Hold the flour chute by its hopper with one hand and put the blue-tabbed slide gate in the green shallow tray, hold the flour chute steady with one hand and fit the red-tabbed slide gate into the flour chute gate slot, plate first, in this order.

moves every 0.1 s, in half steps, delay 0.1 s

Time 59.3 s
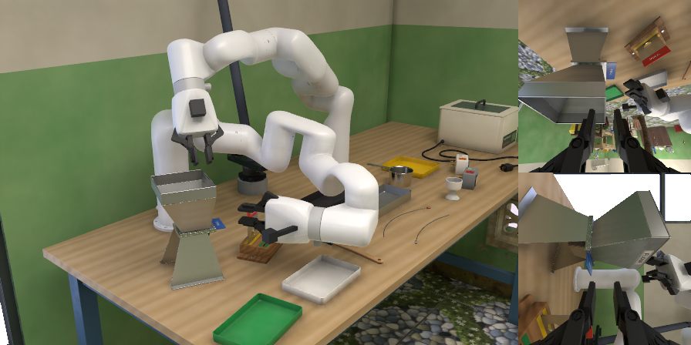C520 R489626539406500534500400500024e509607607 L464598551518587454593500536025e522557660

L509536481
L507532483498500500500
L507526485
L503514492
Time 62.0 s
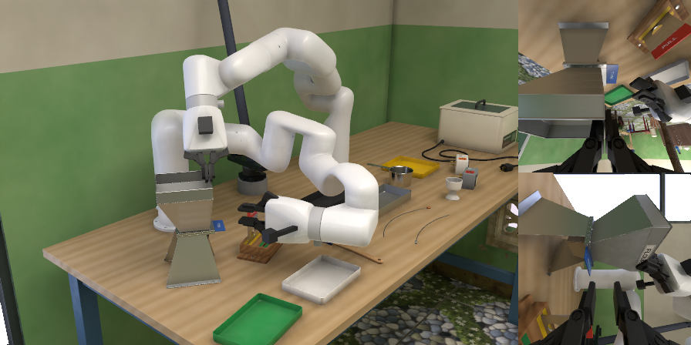C520 R489626539406500534500400500024e509607607 L468605545508586450599500516002e530551659

L504500496500510500500
hold
hold
hold
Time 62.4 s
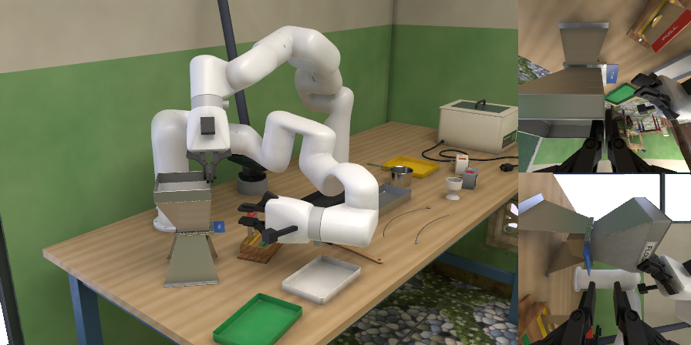C520 R489626539406500534500400500024e509607607 L469605544505586450599501510002e531550659

R492512501500498500500
R484524501500496502500
R472534502500496502500
R464534499500496500500e498506522
R460524497e500490520
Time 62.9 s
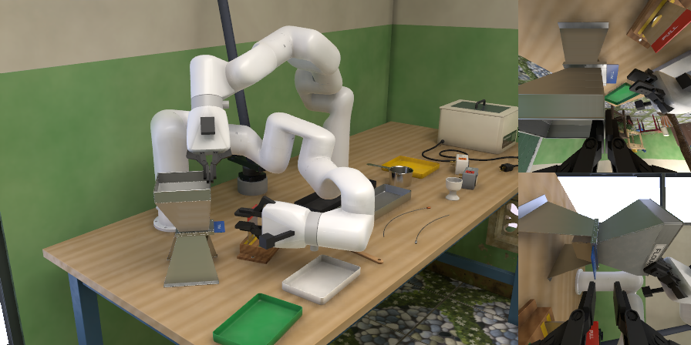C520 R485631539405499532501400500024e508609610 L469605544505586450599501510002e531550659

R460512497e501486518
R464504497
R470502496
R482500497
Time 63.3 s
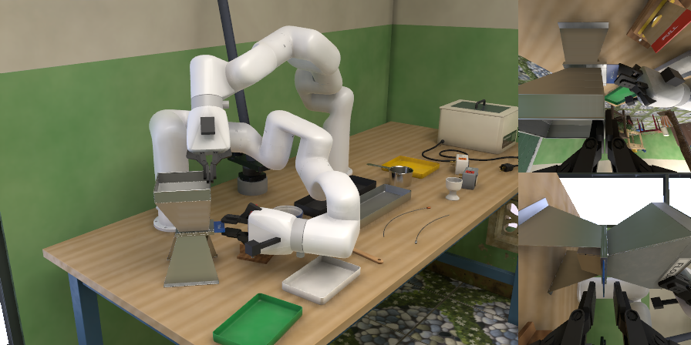C520 R477634539405500531500400500024e508608613 L469605544505586450599501510002e531550659

R492500499
hold
R500500500500500500476
hold
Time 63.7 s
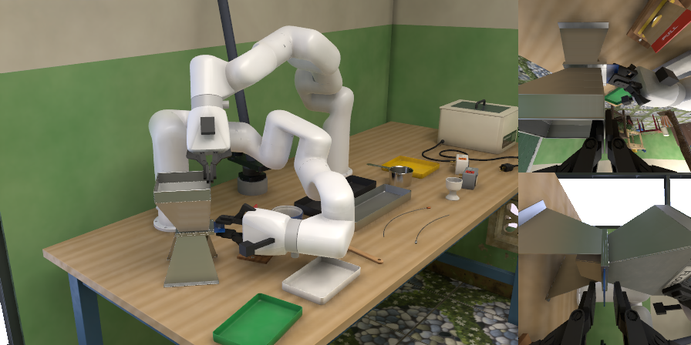C520 R475634538405500531500400500024e508608614 L469605544505586450599501510002e531550659

hold
hold
hold
hold
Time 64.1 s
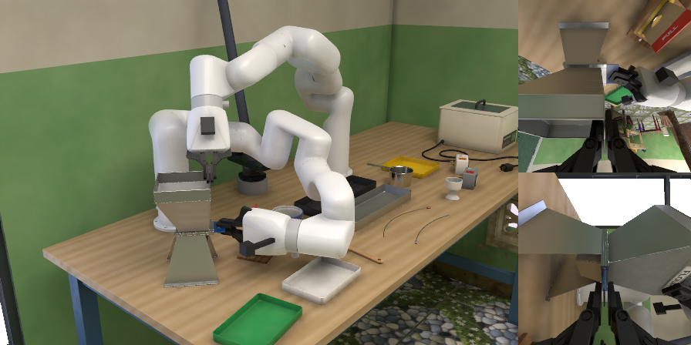C520 R475634538405500531500400500002e508608613 L469605544505586450599501510002e531550659

hold
hold
R514500503
R532500503
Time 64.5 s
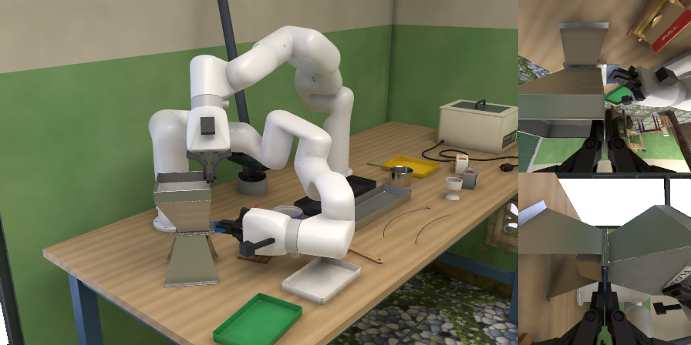C520 R477634539405500531500400500001e508608613 L469605544505586450599501510002e531550659

R549498506
R555498508
R561498507
R563500507
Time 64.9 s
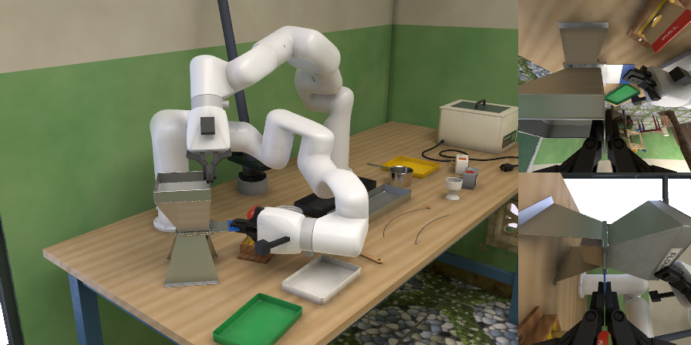C520 R488633540405500531500400500001e509606609 L469605544505586450599501510002e531550659

R561500507e501504464
R559500509
R551500508
R539500505
